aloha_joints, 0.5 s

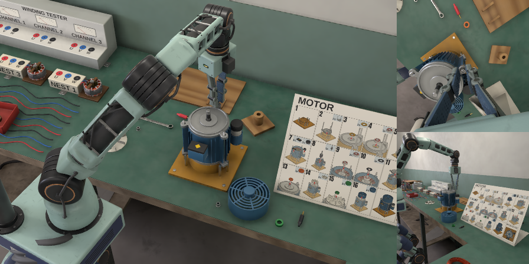R joints 61 38 65 89 -35 75 -71, 514 -157 206, 0 0 -100, 98 -19 0, 16. Torso joints 295. Camera -557 -752 1358, 58 36 -73, 51 -86 -2
[1.063, 0.655, 1.129, 1.560, -0.607, 1.317, -1.237, 0.12, 0.295]

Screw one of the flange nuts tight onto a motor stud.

[1.095, 0.700, 1.204, 1.562, -0.668, 1.345, -1.584, 0.00, 0.295]
